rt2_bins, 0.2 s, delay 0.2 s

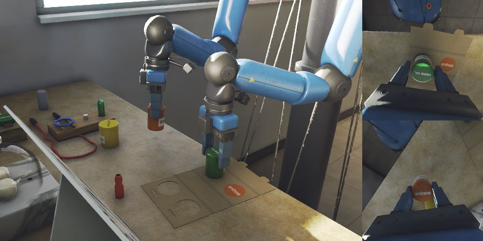R 481 -117 103, 6 2 -100, 57 82 5, 49. L 449 111 54, -1 0 -100, 10 100 0, 61. Base. Camera 961 672 499, -53 -74 -42, -82 58 2

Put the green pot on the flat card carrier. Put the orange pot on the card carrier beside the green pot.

0 135 161 127 127 132 145 132 130 139 145 127 120 128 89 128 128 128
